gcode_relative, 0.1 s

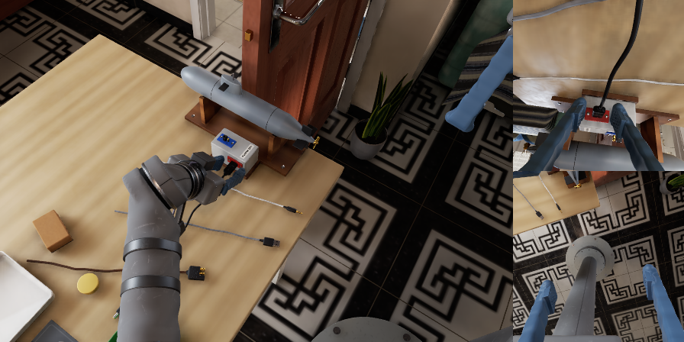R 327 -94 375, 0 0 -100, 17 -99 0, 124. L 600 127 48, 21 -68 -71, 96 29 0, 36. Camera 236 388 757, 39 -36 -85, -63 -77 4

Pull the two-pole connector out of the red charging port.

T2 G91 G1 X0.0 Y0.0 Z0.0 A0.0 B0.0 C0.0 S0.4
